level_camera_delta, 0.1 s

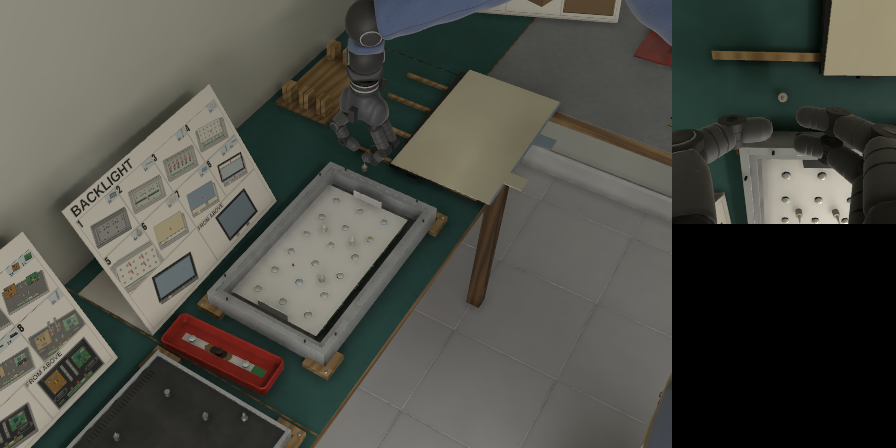R 62 1239 1359, 0 100 0, 82 0 -57, 21, tips 0 -23 159, 15 21 160, -15 21 160. Base. Camera 1304, 0 74 68, 100 0 0

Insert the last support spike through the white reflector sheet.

R503519508501495500501t500500500i500501500m500500500
